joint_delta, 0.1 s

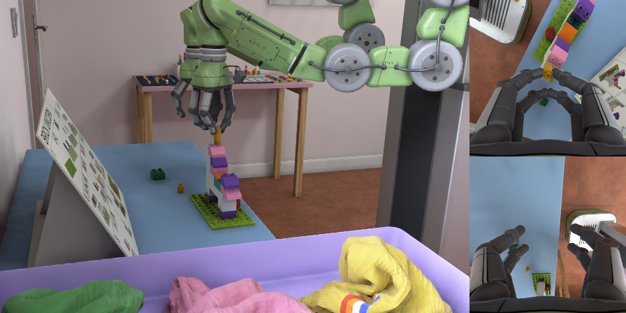R joints 22 -25 85 55 114 155 -86, 438 -341 150, 0 0 -100, -100 3 0, 71, tips 18 -43 146, 18 44 147, -18 43 147, -18 -43 147. L joints -30 3 70 43 112 157 -10, 489 -36 178, 1 0 -100, 88 48 1, 9, tips 19 12 146, 18 -13 146, -18 -5 143, -18 5 142. Torso joints 643. Base. Camera 849 1069 460, -34 -90 -29, -94 35 3

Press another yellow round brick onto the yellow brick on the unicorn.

R500501501498499501499501t500501500i500500500m500500500r500500500 L500499497502501498501491t500501500i500501500m500501500r500499500 B500500500
